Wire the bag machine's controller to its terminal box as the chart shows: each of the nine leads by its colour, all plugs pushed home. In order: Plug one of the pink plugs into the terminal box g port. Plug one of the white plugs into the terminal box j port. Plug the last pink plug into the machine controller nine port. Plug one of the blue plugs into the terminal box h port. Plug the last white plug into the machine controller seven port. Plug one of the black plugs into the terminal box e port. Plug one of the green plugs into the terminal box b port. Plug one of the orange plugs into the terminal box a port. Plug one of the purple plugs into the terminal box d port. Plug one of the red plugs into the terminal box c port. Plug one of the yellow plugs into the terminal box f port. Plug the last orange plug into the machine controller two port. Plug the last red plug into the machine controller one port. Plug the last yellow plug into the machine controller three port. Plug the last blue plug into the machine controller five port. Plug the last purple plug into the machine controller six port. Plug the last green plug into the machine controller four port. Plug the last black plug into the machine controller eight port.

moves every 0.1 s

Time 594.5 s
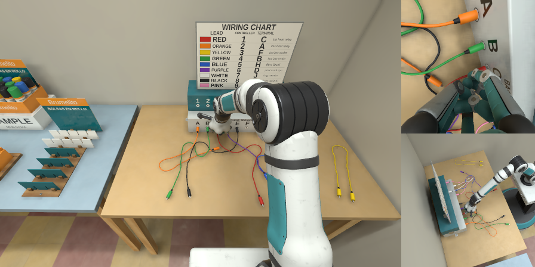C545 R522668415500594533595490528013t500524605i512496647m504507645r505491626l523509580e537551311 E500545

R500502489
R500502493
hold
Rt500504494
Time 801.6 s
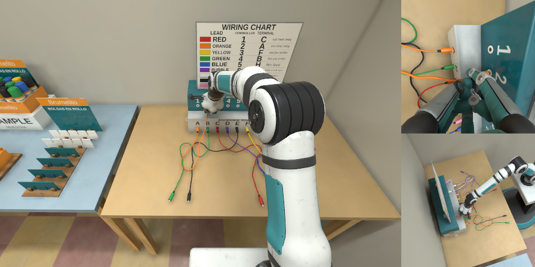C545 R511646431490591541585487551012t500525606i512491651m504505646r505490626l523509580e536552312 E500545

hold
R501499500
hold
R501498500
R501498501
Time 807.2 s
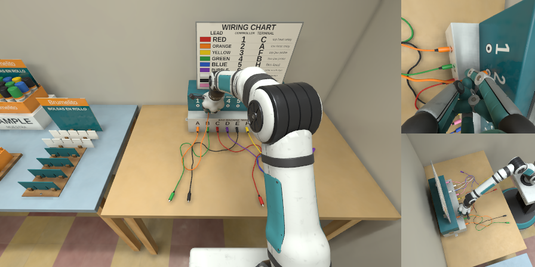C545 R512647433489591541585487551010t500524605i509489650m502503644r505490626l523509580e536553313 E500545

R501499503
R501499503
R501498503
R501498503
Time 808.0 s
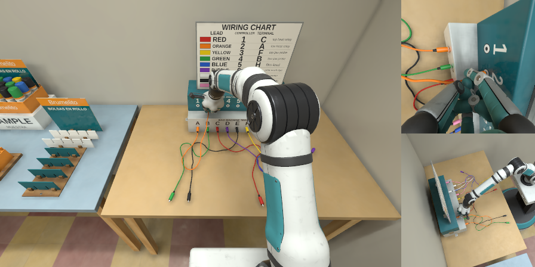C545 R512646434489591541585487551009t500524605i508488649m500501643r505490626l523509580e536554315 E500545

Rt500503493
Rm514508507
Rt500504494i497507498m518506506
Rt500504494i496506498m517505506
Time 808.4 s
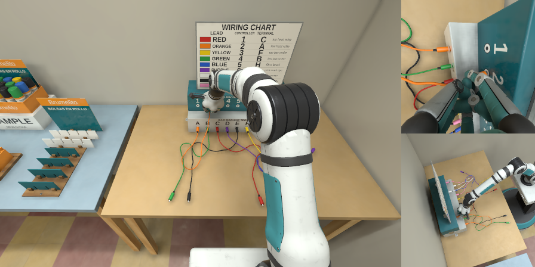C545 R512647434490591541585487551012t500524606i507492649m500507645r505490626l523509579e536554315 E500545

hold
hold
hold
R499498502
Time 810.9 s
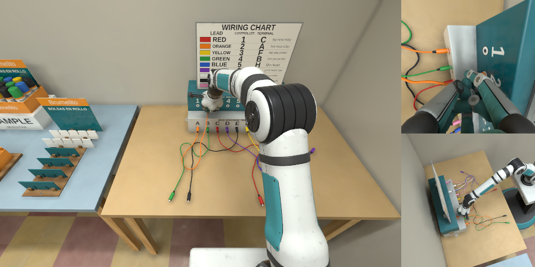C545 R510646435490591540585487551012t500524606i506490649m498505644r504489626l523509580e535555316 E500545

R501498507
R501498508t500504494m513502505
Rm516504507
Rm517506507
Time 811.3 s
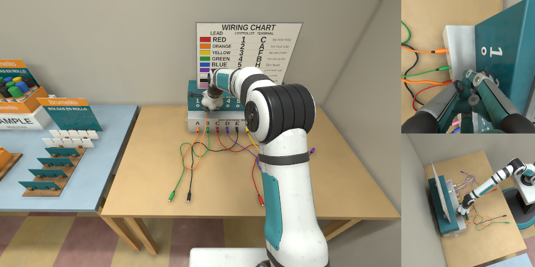C545 R511646436490591540585487551011t500524606i505489649m496504642r504489625l523509580e535556317 E500545

Rt500503493m517506508
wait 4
R501499503
R501499500
R501500498
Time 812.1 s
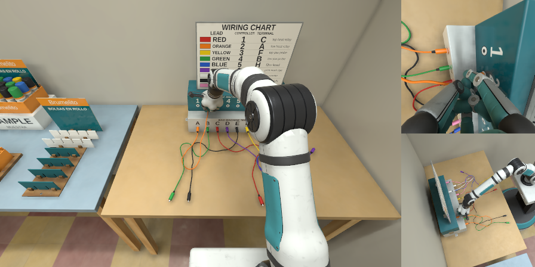C545 R511646435489591540585487551011t500524605i506489649m497505644r504489625l523509580e535555316 E500545

R501500497
Rm512502503
Rm515502504
Rt500504494i494506497m515502504
Rt500504494m517505506
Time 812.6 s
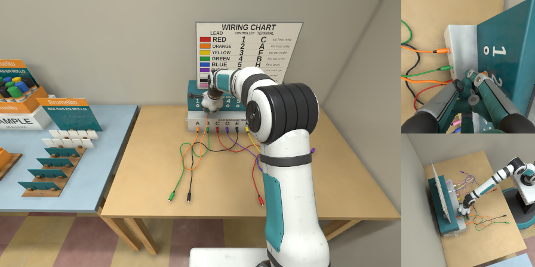C545 R511646434490591541585487551012t500524606i508491650m500506644r504489626l523509580e535554314 E500545

Ri506498501m508502501
Rt500503493i507500501
Ri507502501m509502501
Ri508505501m509502501
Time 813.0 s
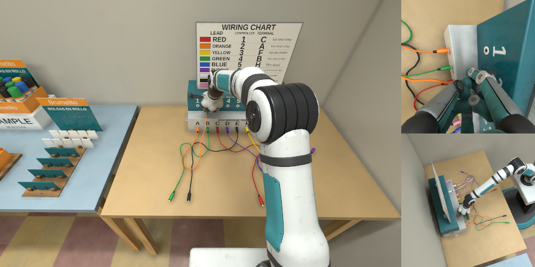C545 R511646434490591541585487551012t500524605i511489650m502507643r504489626l523509580e535554314 E500545

Ri509507501m509502500
Rt500504494i510508501
Rt500504494i510508500m508503500
hold
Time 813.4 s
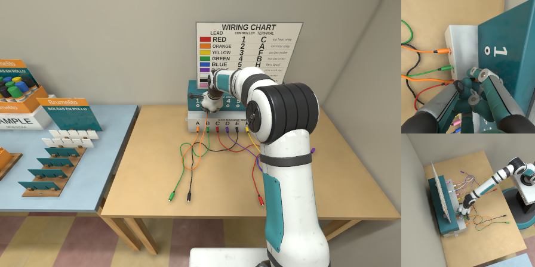C545 R511647434490591540585487551014t500524605i513491648m504509640r504490626l523509580e535554314 E500545

hold
hold
R501498497501503500500
R500498493501507500500
R499499490500511500500i507497503m506511505
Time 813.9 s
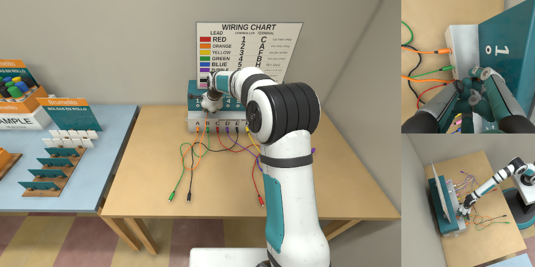C545 R510647432492591541587487547017t500524607i517492649m508511641r504490626l523509579e535553313 E500545

R498501489500514500500i510493504m504514506
R498501492499514500500i511488504m503514505
R499502495499512500500t500503493i505496500m505509503
R500501497499507500500t500503493i505501499m505502501
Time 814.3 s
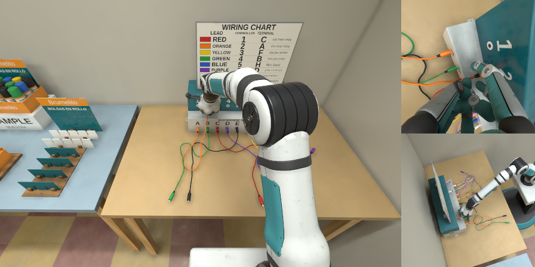C545 R510648430500591541595487529026t500524605i528484653m512524647r504490626l523509580e533552312 E500545

Ri505504499m504499500
Ri504504499
Ri502503498
Rt500504494i500502498
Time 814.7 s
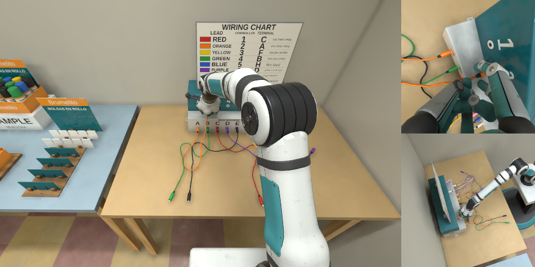C545 R510648429501591541595487527027t500524606i531490650m516524647r504489626l523509580e532553311 E500545

Ri498501498
Rt500504494i497501497
Ri497501497
Ri498501498
Rr508494488
hold
R501501501
R501502502
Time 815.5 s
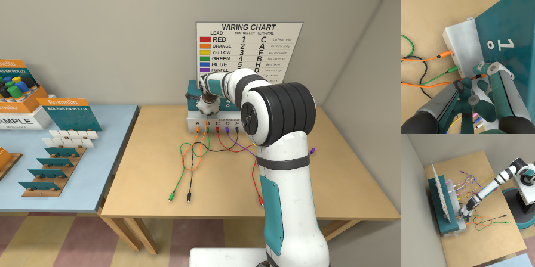C545 R510648430501591541595487527027t500524606i527491646m516523647r504489626l523509579e532553312 E500545

R501501503
R501499503
hold
hold
hold
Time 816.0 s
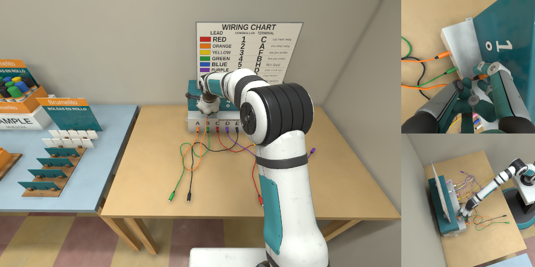C545 R510649431501591541595487527027t500524608i527491646m516523647r505489626l523509579e532554313 E500545

Ri494502501m497494500
Rm497494501
Ri494502501m497494500
Ri494502500m496495500
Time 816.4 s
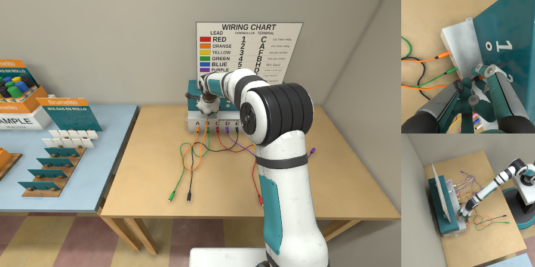C545 R510649431501591541595487527023t500524606i522492648m514518647r504490626l523509579e532554313 E500545

Ri494503500m496495500
Ri494503500m496495500
Ri494503500m496495500
Ri494503500m496495499
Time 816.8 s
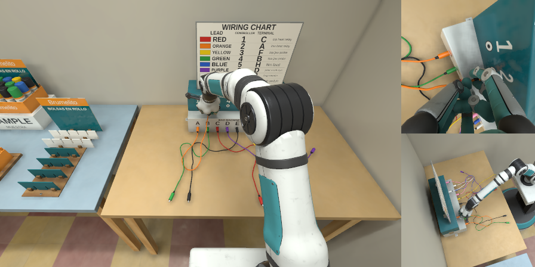C545 R510649431501591541595487527019t500524607i516494648m509513648r505489626l523509579e532554313 E500545

Ri494504499m496495499
Ri494504499m496494499
Ri494504499m497494499
Rt500503493i494504499m498493499
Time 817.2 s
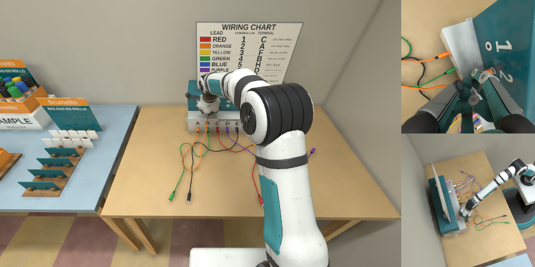C545 R510649431501591541595487527016t500525606i513495650m506511649r504490626l523509579e532554313 E500545

Ri492505497m498492498r508494488
Rm498490496
R501496500t500504494m497486493
R501493502m497486493
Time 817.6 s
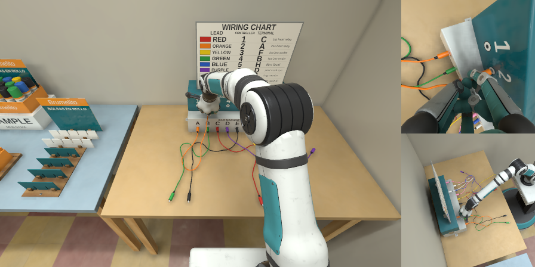C545 R510648431501591541595487527014t500524606i511494650m505508648r504490626l523509579e532554313 E500545

R501493504
R501494505
Rt500503492m503500499
Rt500503493m508503501
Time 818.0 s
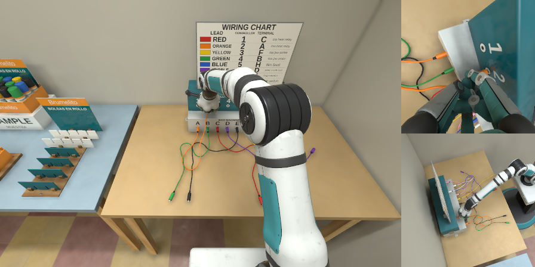C545 R510646433501592540595487527012t500524606i507492648m501506646r504490626l523509579e532555314 E500545

Rm510501501
Rt500504494m513500502
Rm512499502
Rm512498503
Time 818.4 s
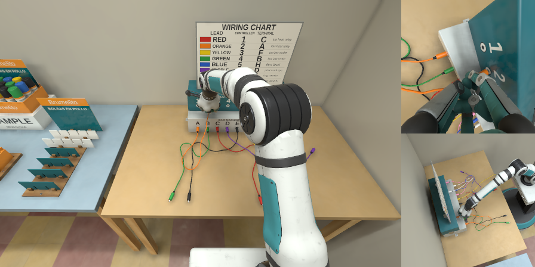C545 R510646433501592540595487527015t500525606i507494648m503509646r504490626l523509580e532555314 E500545

hold
hold
R501498505
R501497508
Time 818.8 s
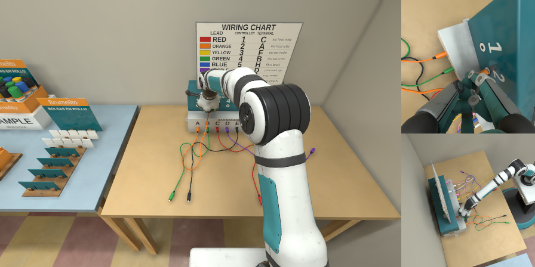C545 R510646433501592540595487527014t500525607i506494648m502509646r504490626l523509579e532555315 E500545

R501496509m502497500
R501497510m506495501
Rm508494501
Rt500503492m510495502
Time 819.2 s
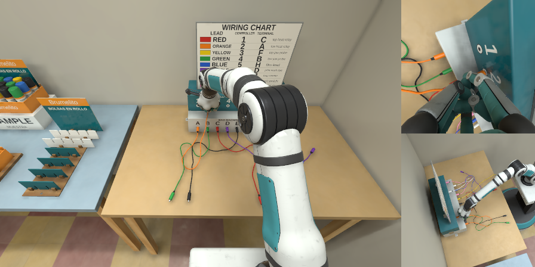C545 R510646435501592540595487527013t500524606i502492646m498506645r503488625l523509580e532556317 E500545

Rm512499504
Rt500503493m514501505r509495488
hold
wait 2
R501498509
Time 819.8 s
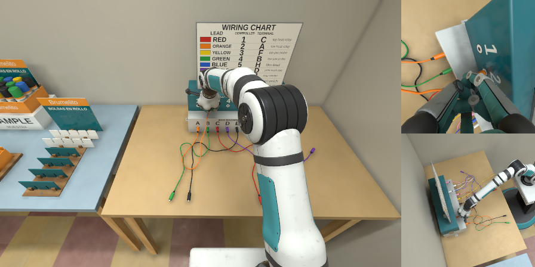C545 R510646435501592540595487527013t500524605i502492646m498507645r503488625l523509579e532556317 E500545

R501498511
hold
hold
R502499509
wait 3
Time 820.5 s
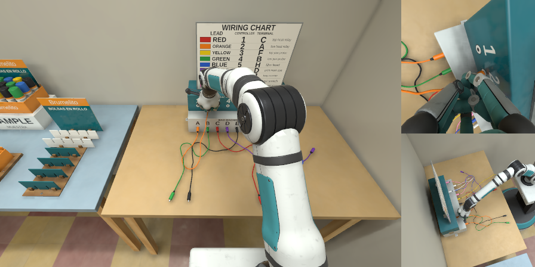C545 R510646436501592540595487527013t500524606i501491645m496506644r503488624l523509579e532557317 E500545

hold
hold
hold
hold
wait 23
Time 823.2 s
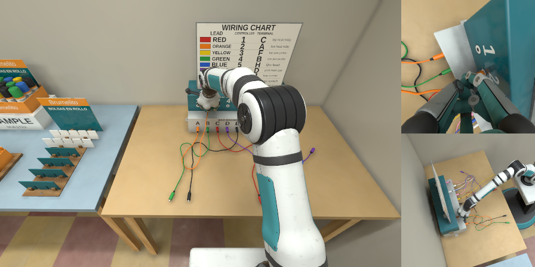C545 R510646436501592540595487527013t500524605i501491645m496506644r502487624l523509579e532557317 E500545

R502500509
R503501509
R503501509
R503501509
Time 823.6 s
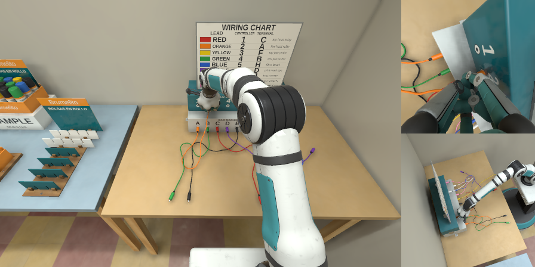C545 R510646436501592540595487527014t500524605i501492645m497507645r503488624l523509579e532557317 E500545

Rm511500502r510496488
Rt500504494m513500502
Rt500504494
Rm514502504
Rt500503493m516505506
Rm517506507
hold
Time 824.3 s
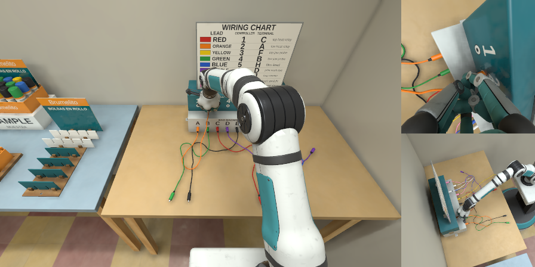C545 R510647436501592540595487527014t500524605i502492645m498508644r503488624l523509579e532557318 E500545

hold
R502498501
R501499497
R501499495t500504494m508497502
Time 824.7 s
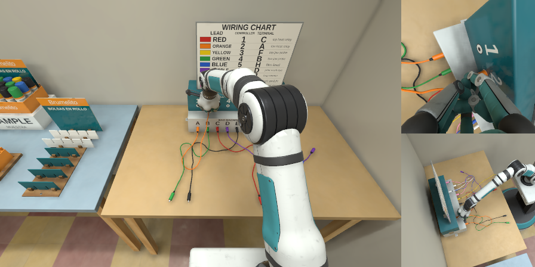C545 R510647435501592540595487527015t500524604i505495647m502510646r503488624l523509579e532556316 E500545

R501499494t500503494m509494502
R501499495t500503493m507491500r509495488
R501499496t500503494m506489499
R501499497m504487496
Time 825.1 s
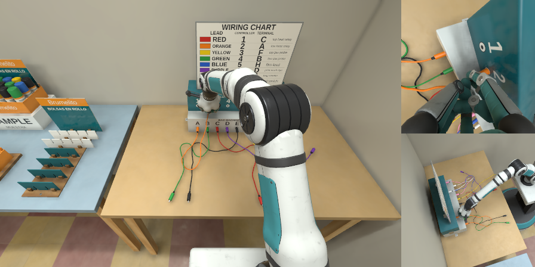C545 R510647433501591541595487527016t500524605i510494649m506509649r503488624l523509579e532555314 E500545

Rm501486493
hold
hold
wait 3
Ri506498501m504505501
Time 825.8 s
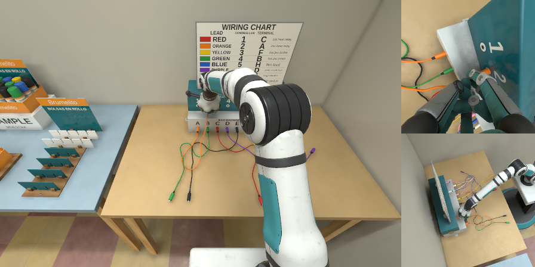C545 R510647433501591541595487527015t500524606i510493649m506507648r503488624l523509579e532555314 E500545

Rt500503494
Rt500504494i506499501m504505501
Ri507499500m504505500
Rt500503493i506498500m505505500r509495488
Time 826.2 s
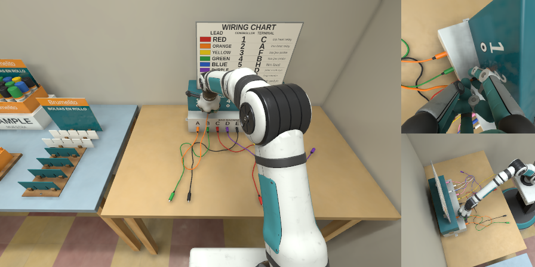C545 R510647433501591541595487527019t500525605i516491650m509513648r503488624l523509579e532555314 E500545

Ri507498501m506504500
Rt500503493i508497501m506504500
Rt500503494i505498501m507503500
Ri501499500m507503499
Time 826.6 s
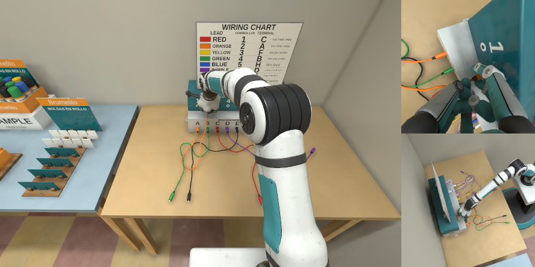C545 R510647433501591541595487527024t500524606i524489651m515517647r503488624l523509579e532555314 E500545

Rt500504494i499500500m507504500
Ri498501500m507507501
Rm504508503
R501497498i501501499m499503501
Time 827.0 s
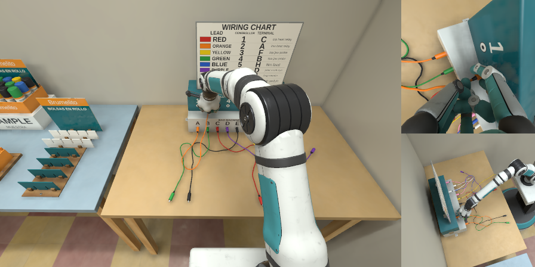C545 R510647433501591541595487527030t500525608i522489651m521524649r503488624l523509579e532555314 E500545

R501488492499500500500i505501499m496500499
R501479483497500501500i507500500
R502475470493500501500i506500499
R505477459490500500500
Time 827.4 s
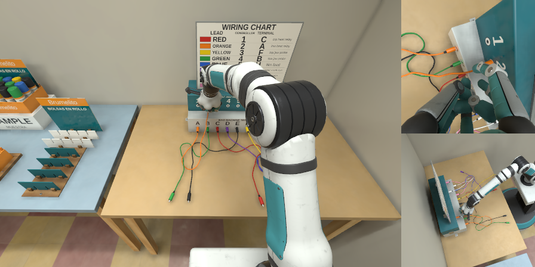C545 R510639423500594534595490528028t500525606i528490650m517523647r503488624l523509579e533550308 E500545

R510482451492500500500i501501498
R515488447495499500500i499501498
R519493447497496500500
R521498450499490500500t500503493
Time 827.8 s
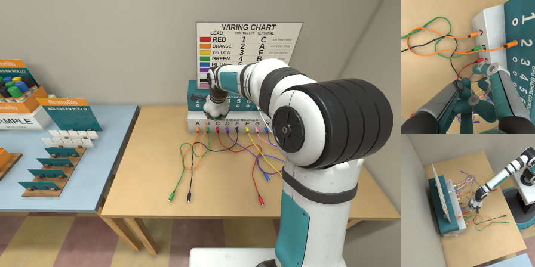C545 R516635401499596529594492533028t500525608i527491647m517523647r503488624l523509579e538540292 E500545

R521504457499482500500i500500499
R521508465499475500500
R519511473500470500500
R518512477500468500500
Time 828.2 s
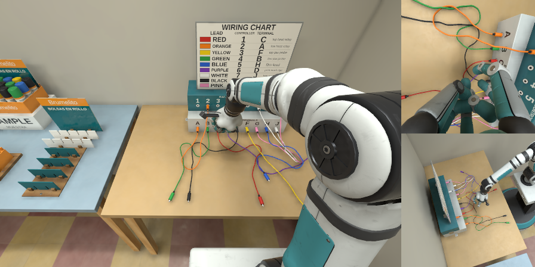C545 R524639387488596526574491567028t500525606i527491647m517523647r503488624l523509579e543536279 E500545

R517512479500467500500
R517512480500467500500
R517512480501467500500
R516513480501466500500
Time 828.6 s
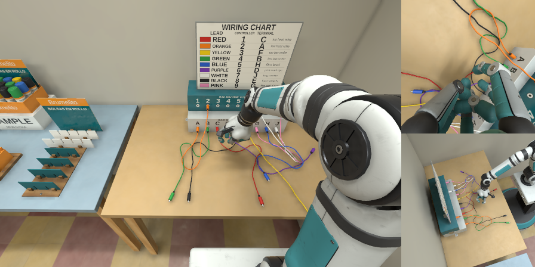C545 R531644378476595518533490594028t500524607i527491647m517523647r503488624l523509579e546535277 E500545

R516513480500466500500
R515512481500466500500
R515512482500466500500
R514513481500466500500
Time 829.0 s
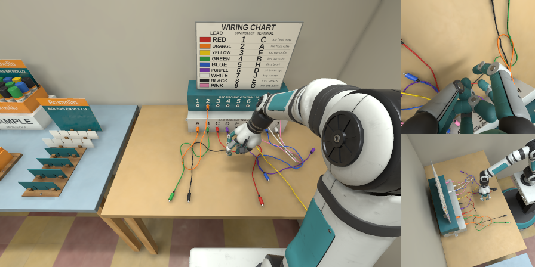C545 R537650369470595504482490598028t500525606i527491647m517523647r503488624l523509579e548536280 E500545

R514513481500466500500
R513512481500466500500
R512513481499467500500
R512513481499467500500
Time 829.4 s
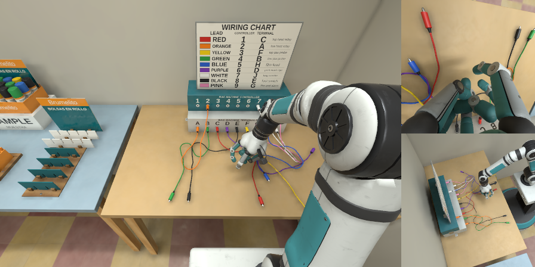C545 R542656361471595488436490577028t500525607i527491647m517523647r503488624l523509579e549537285 E500545

R511512482500466500500
R510512481500466500500
R510512480499467500500
R509513480499467500500
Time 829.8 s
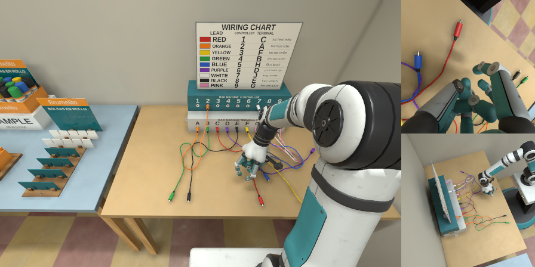C545 R547662352480595475407490535028t500524607i527491647m517523647r503488624l523509579e550539289 E500545

R509513480500466500500
R509512479500467500500
R508511480500470500500
R507509482500473500500
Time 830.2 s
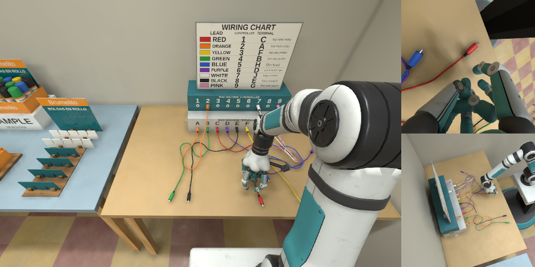C545 R550667344492595469401489493028t500525606i527491647m517523647r503488624l523509579e548539289 E500545

R505507486500479499500
R504505490500486499500
R502502494499493500500
hold
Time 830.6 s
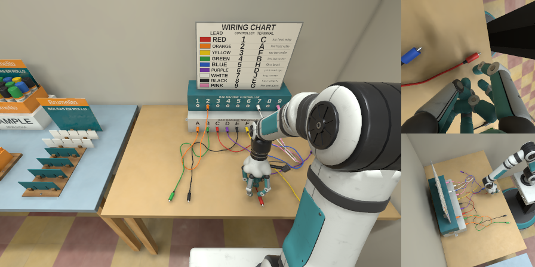C545 R552670340500594467405490470028t500524608i527491647m517523647r503488624l523509579e548538288 E500545

R501500499500500500500
hold
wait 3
R506503503500498500500
R512507506499496500500
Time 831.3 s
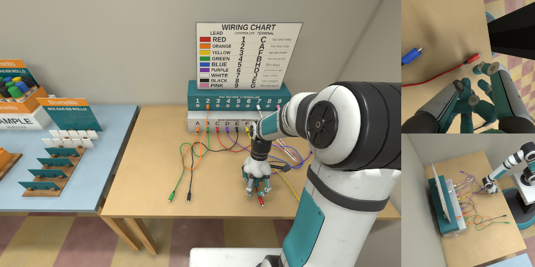C545 R553670341500595467405490469028t500525607i527491647m517523647r503488624l523509579e548539290 E500545

R514510508499495500500
R513512508499495500500
R509512504500496500500
R504511500
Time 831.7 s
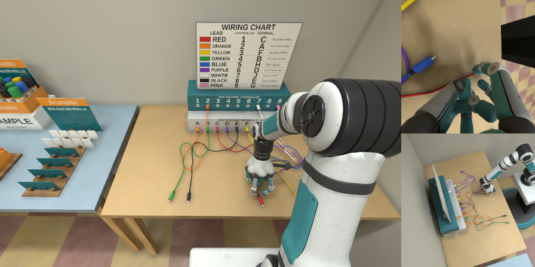C545 R558676344502594466408489463028t500524606i527491647m517523647r503488624l523509579e549542296 E500545

R501507496
R501504496
R501501496
R501500496
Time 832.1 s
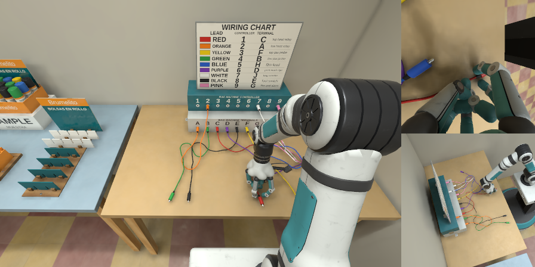C545 R558678343503594466408489463028t500525606i527491647m517523647r503488624l523509579e550542297 E500545

hold
hold
hold
Ri494502501m496495500
hold
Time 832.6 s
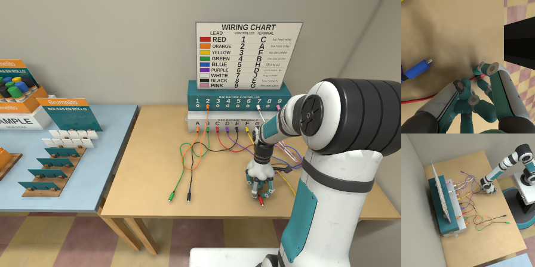C545 R558678342503594466408489463027t500525606i526491647m516522647r503488624l523509579e550542297 E500545

Ri494502501m496495501
Ri494502500m496495500
Ri494502500m496495500
Ri494502500m496495500
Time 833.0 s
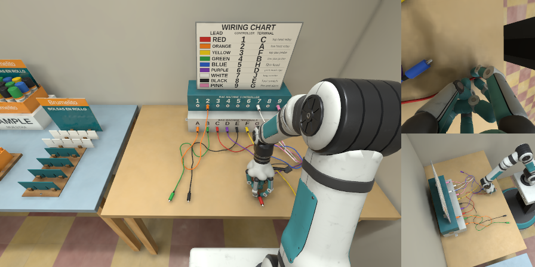C545 R558678342503594466408489463022t500525607i520493648m512516648r503488624l523509579e550542297 E500545

Ri494502500m496495500
Ri494503500m496495499
Ri494503500m496495499
Ri494503499m496495499
